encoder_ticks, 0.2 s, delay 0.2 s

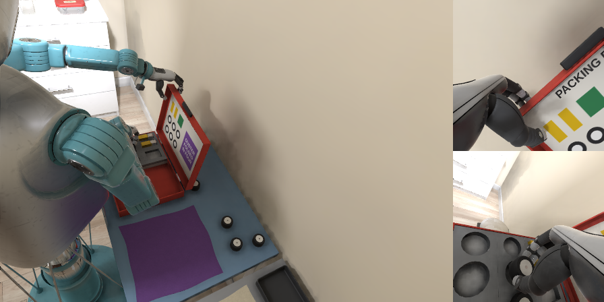R joints 19 8 -49 95 -8 -72 44, 427 -24 69, 0 0 -100, 99 14 0, 35, tips 15 21 124, 21 71 125, 4 71 125. L joints 76 1 -84 62 46 -36 33, 602 -123 265, 23 -20 -95, -71 63 -30, 50, tips 15 -14 124, 21 -79 125, 4 -79 125. Torso joints 412. Base. Camera -270 -560 986, 68 13 -72, 34 -93 16
2260,2138,1493,3131,1954,1232,2548,35,15,21,124,21,71,125,4,71,125,2912,2065,1092,2752,2569,1636,2419,50,15,-14,124,21,-79,125,4,-79,125,412,0,0,2048

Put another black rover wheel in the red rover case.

2257,2142,1494,3130,1953,1240,2549,20,16,30,122,21,65,124,4,67,124,2912,2065,1092,2752,2569,1636,2419,50,15,-14,124,21,-79,125,4,-79,125,412,0,0,2048
